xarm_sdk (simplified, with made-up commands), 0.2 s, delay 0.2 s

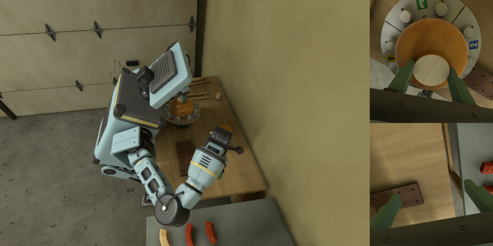R 420 -362 1025, 1 0 -100, 0 -100 0, 110. L 328 124 1023, 1 0 -100, 38 -93 0, 57. Base. Camera 225 -749 1769, 9 66 -74, 99 -14 0
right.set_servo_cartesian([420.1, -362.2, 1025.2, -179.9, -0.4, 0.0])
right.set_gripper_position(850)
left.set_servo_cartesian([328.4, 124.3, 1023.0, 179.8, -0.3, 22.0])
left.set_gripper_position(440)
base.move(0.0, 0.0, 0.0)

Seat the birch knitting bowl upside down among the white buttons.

right.set_servo_cartesian([419.9, -362.1, 1025.2, -179.9, -0.4, 0.0])
left.set_servo_cartesian([328.3, 124.2, 1013.1, 179.8, -0.3, 22.0])
left.set_gripper_position(363)
